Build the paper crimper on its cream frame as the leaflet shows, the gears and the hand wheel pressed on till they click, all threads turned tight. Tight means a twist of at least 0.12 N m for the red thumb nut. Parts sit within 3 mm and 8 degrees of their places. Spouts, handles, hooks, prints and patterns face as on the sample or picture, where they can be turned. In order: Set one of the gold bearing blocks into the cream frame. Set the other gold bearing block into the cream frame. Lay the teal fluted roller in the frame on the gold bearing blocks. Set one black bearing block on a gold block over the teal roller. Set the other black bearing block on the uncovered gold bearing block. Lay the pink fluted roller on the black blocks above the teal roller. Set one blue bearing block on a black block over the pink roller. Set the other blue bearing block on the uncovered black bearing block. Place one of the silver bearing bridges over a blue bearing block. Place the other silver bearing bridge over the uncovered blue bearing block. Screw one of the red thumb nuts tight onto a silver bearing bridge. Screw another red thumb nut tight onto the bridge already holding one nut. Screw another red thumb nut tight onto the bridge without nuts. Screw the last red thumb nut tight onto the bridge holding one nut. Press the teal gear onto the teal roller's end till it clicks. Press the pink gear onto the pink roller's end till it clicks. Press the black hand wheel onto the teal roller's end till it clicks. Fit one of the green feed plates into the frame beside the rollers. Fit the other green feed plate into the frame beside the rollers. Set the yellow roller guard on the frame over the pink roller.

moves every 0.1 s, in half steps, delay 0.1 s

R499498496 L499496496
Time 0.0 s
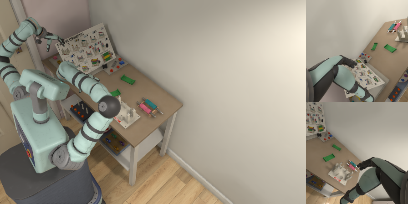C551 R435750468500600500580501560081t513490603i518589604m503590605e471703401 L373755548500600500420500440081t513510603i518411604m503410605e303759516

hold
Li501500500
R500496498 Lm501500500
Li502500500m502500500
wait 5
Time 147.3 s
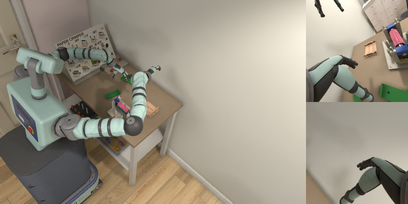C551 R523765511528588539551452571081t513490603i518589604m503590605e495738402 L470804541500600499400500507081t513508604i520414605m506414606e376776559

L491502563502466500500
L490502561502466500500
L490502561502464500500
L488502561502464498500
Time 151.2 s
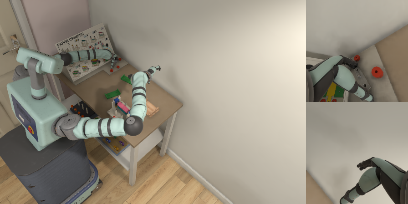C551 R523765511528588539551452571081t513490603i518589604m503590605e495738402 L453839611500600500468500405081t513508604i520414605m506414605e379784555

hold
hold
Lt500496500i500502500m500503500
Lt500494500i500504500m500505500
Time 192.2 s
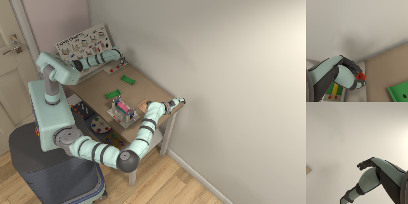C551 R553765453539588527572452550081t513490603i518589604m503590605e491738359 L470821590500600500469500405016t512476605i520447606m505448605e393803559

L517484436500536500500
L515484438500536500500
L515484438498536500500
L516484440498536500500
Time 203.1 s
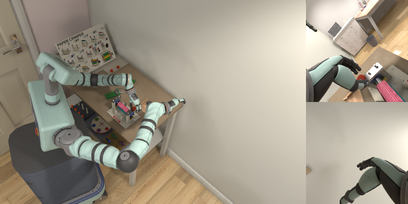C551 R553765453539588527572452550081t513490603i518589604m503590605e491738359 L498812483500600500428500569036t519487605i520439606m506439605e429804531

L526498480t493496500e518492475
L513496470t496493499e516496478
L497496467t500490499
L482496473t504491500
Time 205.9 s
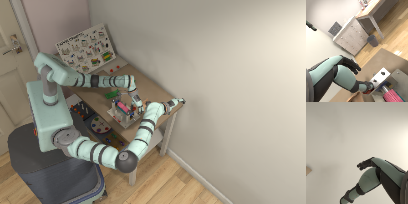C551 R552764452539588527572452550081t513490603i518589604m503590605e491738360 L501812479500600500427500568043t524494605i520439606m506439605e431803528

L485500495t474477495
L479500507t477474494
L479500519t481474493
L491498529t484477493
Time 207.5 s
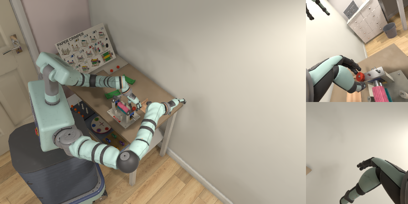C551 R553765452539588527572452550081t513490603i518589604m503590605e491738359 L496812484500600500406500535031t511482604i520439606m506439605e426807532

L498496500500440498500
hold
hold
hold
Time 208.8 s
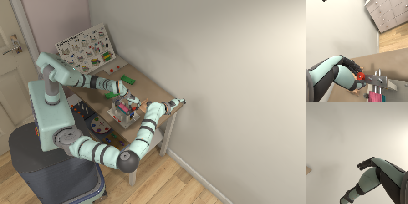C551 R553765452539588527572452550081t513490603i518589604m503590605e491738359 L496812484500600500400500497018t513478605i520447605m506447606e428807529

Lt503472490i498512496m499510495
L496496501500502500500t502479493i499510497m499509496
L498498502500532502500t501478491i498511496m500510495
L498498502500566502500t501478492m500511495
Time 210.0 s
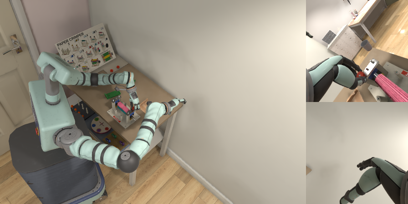C551 R553765453539588527572452550081t513490603i518589604m503590605e491738359 L496812485500600499441501580012t519473604i520446606m503450604e427804533

L496496499500500500500
hold
Lt491475488i498517493
hold
L496496499500500500500t490475488
hold
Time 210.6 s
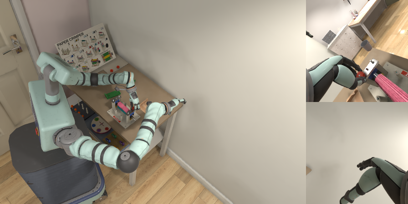C551 R553765452539588527572452550081t513490603i518589604m503590605e491738359 L496812485500600499440501580012t518473604i521447605m503450604e427804533

hold
Lt490475488i496515494m502510495
hold
Lt495487496i498508498m501505498
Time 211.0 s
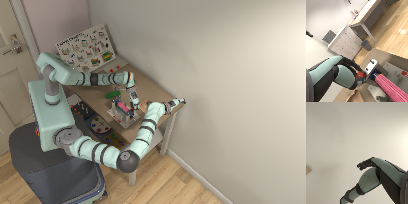C551 R553765452539588527572452550081t513490603i518589604m503590605e491738359 L496812485500600499440501580013t516473604i521447605m504449604e427804533

Lt501500500i501500500m499501500
Lt501500500i501499500m499500500
Lt500501500i500499500m499499500
Lt499501500i500499500m499498500
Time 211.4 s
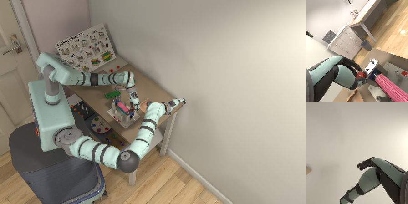C551 R553765452539588527572452550081t513490603i518589604m503590605e491738359 L496812485500600499440501580015t518475604i522445606m503449605e427804533

Lt499502500i500498500m499497500
Lt497508500i500493500m501491500
L498498502t496507500i499494500m501489500
Li498496500m502492500
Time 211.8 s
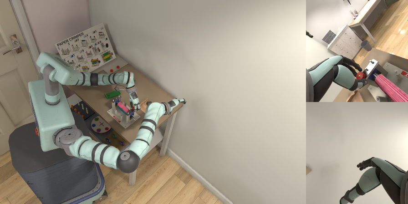C551 R553765452539588527572452550081t513490603i518589604m503590605e491738359 L496812484500600499440501580028t516481604i522440606m503441605e427804533

Lt497502500m502498501
hold
hold
L495474503502502500500
L490456511
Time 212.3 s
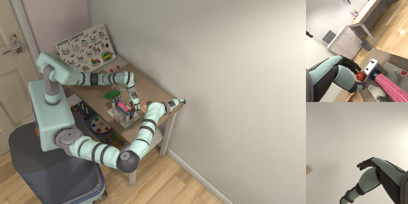C551 R553765452539588527572452550081t513490603i518589604m503590605e491738359 L496812485500600499441500580032t513483604i520439606m505439606e428803534

L481472543
L473494579500498500500
L470504596500496500500e454510545
L469508600500494500500e451512540
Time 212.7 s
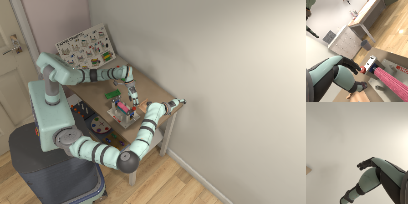C551 R553765452539588527572452550081t513490603i518589604m503590605e491738359 L492807494500600500441500580032t513483604i520439606m505439606e424801540

L471510601500492500500e451508540
L471510599500492500500e451504538
L472510597500492500500e452502532
L471510599502490500500e455500529
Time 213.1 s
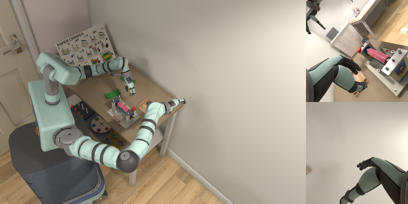C551 R553765452539588527572452550081t513490603i518589604m503590605e491738359 L485810519500600499436501577032t513483604i520439606m505439606e409803551

L471510599502490500500e457500525
L471510599500490500500e462498522
L472510597500490500500e464496520
L472512597502488500500e469496517
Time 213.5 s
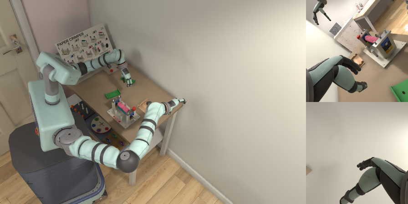C551 R553765453539588527572452550081t513490603i518589604m503590605e491738359 L479813541501600499430501572032t513483604i520439606m505439606e399803557

L472512597502488500500e475494514
L472512597502490502500e480492513
L470512596502490502500
L472512595502488500500
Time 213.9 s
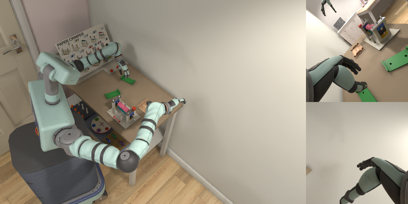C551 R553765453539588527572452550081t513490603i518589604m503590605e491738359 L474816560500600499425500566032t513483604i520439606m505439606e395802559

L472512595502488500500
L470512596502490500500
L470512596502492500500
L470512592502492500500
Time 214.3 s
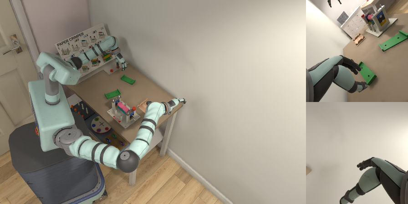C551 R553765453539588527572452550081t513490603i518589604m503590605e491738359 L467819582500600499420500560032t513483604i520439606m505439606e392798562

L472514580502492500500
L475518567502494500500
L486528536
L497536508
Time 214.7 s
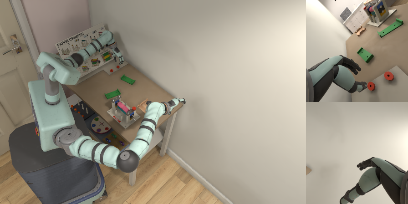C551 R553765453539588527572452550081t513490603i518589604m503590605e491738359 L461825602500600499417501555032t513483604i520439606m505439606e395792564

L498524498
L498506498
hold
L499496496
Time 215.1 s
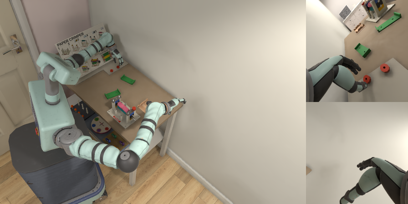C551 R553765453539588527572452550081t513490603i518589604m503590605e491738359 L461829603500600500417500555032t513483604i520439606m505439606e396793564

hold
L499498496
L501508496
L501518496500498498500
L499522496
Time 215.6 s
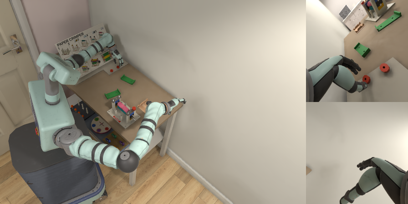C551 R553765453539588527572452550081t513490603i518589604m503590605e491738359 L461831602500600500416500555032t513483604i520439606m505439606e396794563

L499524496
L498522498
L498516498
L498508498
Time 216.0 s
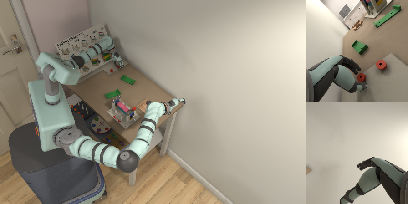C551 R553765453539588527572452550081t513490603i518589604m503590605e491738359 L461837602501600500416501554032t513483604i520439606m505439606e396796562

hold
hold
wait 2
L497496495
L497494493
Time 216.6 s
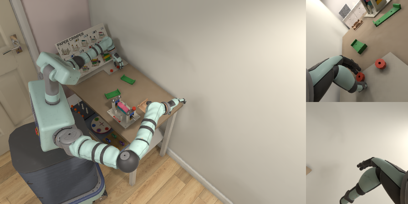C551 R553765453539588527572452550081t513490603i518589604m503590605e491738359 L461838602500600500416500554032t513483604i520439606m505439606e396796562

L499494494
hold
hold
hold
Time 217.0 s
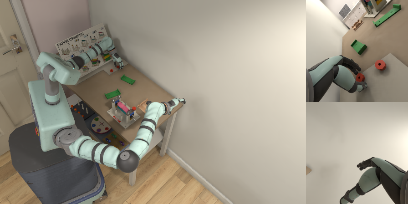C551 R553765453539588527572452550081t513490603i518589604m503590605e491738359 L461838602500600500416500554032t513483604i520439606m505439606e396797562

Lt500494500i500506500m500506500
hold
Li500506500m500506500
Lt500495500i500507500m500506500
Li500506500m500506500
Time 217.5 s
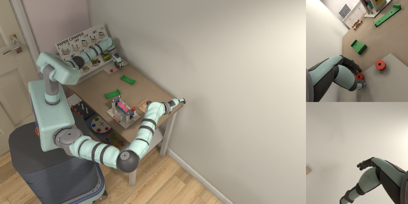C551 R553765453539588527572452550081t513490603i518589604m503590605e491738359 L461838602500600500416500554021t513478605i520445606m505444606e396797562

Lt500501500i500507500m500501499
Lt500497499i499502499m500503498
Lt500492498i499503499m500504498
Lt501489497
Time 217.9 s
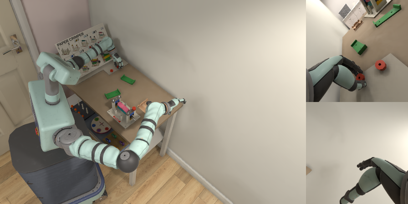C551 R553765453539588527572452550081t513490603i518589604m503590605e491738359 L461838602500600500416500554019t513479605i520449606m505447605e396797562

Li499503499
Lt501491498i499504499m500505499
Li499504498m500505498
hold
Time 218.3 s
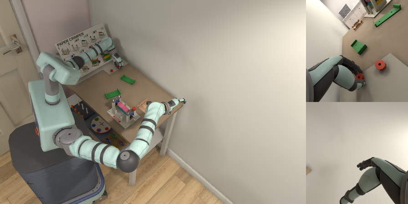C551 R553765453539588527572452550081t513490603i518589604m503590605e491738359 L461838602500600500416500554017t513477604i520448606m505446606e396797562

hold
L499474492
L505452483
L516448456500502500500e497508495
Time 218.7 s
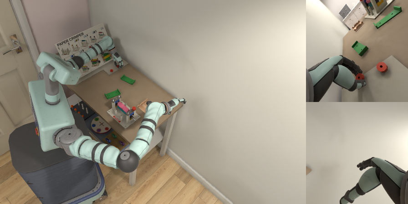C551 R553765453539588527572452550081t513490603i518589604m503590605e491738359 L462834601500600500416500555017t513477604i520449605m506447606e395797562

L526452427e496520489
L531456414500504500500t501490498m500505498e497520491
L532458408t501489497i500504499m500506498e501516492
L532462408498504500500t501488497i500505499
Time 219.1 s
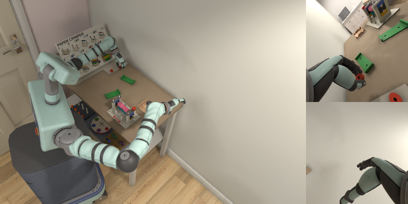C551 R553765453539588527572452550081t513490603i518589604m503590605e491738359 L468825585500600501417499556017t513477604i520449605m506447606e393800561

L530462406498504500500
L528466403498504500500i499505499
L527468403498504500500m499507497
L527470403498506500500e529506487
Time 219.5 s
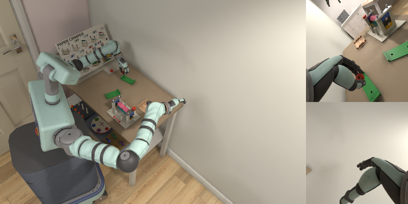C551 R553765453539588527572452550081t513490603i518589604m503590605e491738359 L475816562500600501419499559016t513476604i521449605m506446606e394802560

L525472401498506500500e533506483
L523472400498504500500e533502485
L521474402498504500500e535500484
L519478402498506500500e538500482
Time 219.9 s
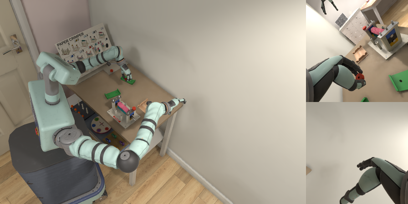C551 R553765453539588527572452550081t513490603i518589604m503590605e491738359 L480812543500600501421499561016t513476604i520450605m505447606e399802557

L517478399498506498500e540500480
L515478401500504498500e542500477
L513480401500504500500e545498473
L511482398498506500500e545496471
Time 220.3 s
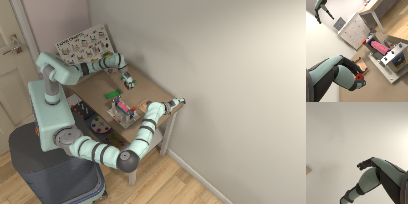C551 R553765453539588527572452550081t513490603i518589604m503590605e491738359 L485808521500600501423499564016t513476604i520450605m505447606e408802553

L507482398e546496469
L505482399498504500500e548494466
L505482399498504500500e549492462
L503480401498504500500e547490459
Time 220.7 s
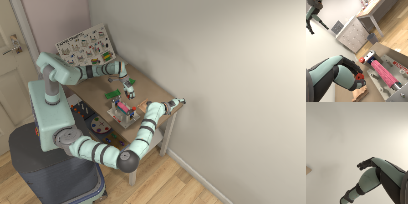C551 R553765452539588527572452550081t513490603i518589604m503590605e491738359 L487804498500600501426500567016t513476604i520450605m505447605e418801547

L498480402500504500500t501490497m500506498e546490457
L497484412t501489497
L496492430498502498500t501490497
L496514461t501491498i499503499
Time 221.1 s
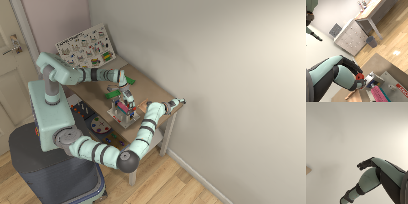C551 R553765452539588527572452550081t513490603i518589604m503590605e491738359 L487801477500600501427499568016t513476604i520450606m505447606e428797538

L496532489t500492498m500505498
L496526501
L497506504500500500500
hold
